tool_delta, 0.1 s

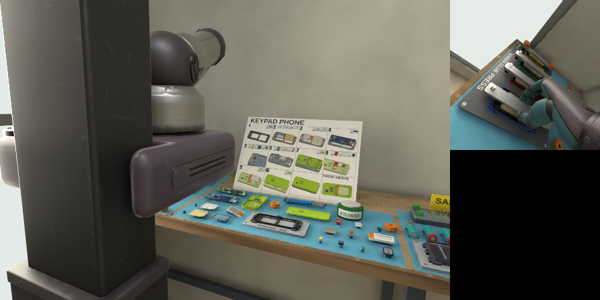R -376 285 1025, 0 100 0, -90 0 44, 19, tips 15 29 125, 24 63 125, 7 63 125, -10 43 56, -22 42 51. Base. Camera 1130, 0 17 99, 100 -2 0

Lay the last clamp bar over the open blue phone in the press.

R498503500500500500485t502522493i498490497m499489495r500500500l501499501 B500500500
